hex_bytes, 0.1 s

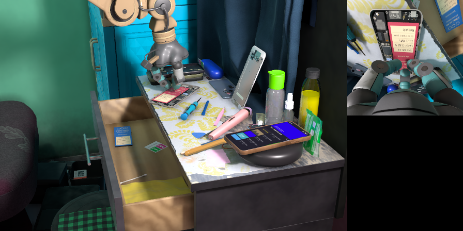R -15 439 1166, 14 99 7, -49 1 87, 12, tips 0 -19 118, 13 8 120, -13 8 120. Camera 1224, -1 42 91, 100 3 0

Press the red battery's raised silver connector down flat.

7FD7FC81A8128107FAEA680081D7F07C87E47D08397E37CF
